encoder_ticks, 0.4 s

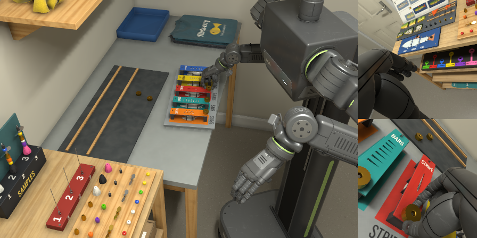R joints -49 3 33 130 23 -50 5, 208 -393 885, 0 1 -100, 89 -45 -1, 10, tips 12 23 104, 13 55 105, 6 38 53, -8 35 48, -18 35 43. L joints 116 104 -101 136 -109 77 -137, 379 391 1194, 0 0 -100, -99 -17 0, 81, tips 13 10 103, 18 -89 104, 3 -90 105, -11 -90 102, -24 -88 86. Torso joints 861. Base. Camera 698 927 1963, -19 -72 -67, -96 27 -2
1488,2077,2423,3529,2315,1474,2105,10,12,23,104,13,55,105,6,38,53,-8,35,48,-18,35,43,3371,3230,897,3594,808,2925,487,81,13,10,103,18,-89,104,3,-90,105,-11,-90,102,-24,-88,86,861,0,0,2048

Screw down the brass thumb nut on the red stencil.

1576,1962,2382,3563,1969,1344,2462,0,13,30,103,13,49,104,6,37,53,-8,36,46,-18,35,43,3371,3230,898,3595,809,2925,487,81,13,10,103,18,-89,104,3,-90,105,-11,-90,102,-24,-88,86,860,0,0,2048
